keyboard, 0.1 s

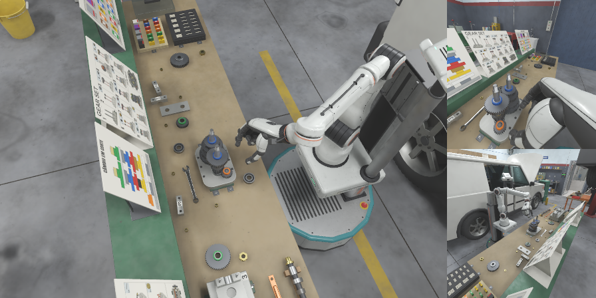R 85 1075 649, -43 88 -21, -44 -1 90, 38, tips 22 25 176, 21 108 178, 9 62 106, -14 57 94, -31 56 84. Base. Camera 2060, 1 85 52, 100 -1 0

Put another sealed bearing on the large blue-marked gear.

> d13 f12 s13 x1
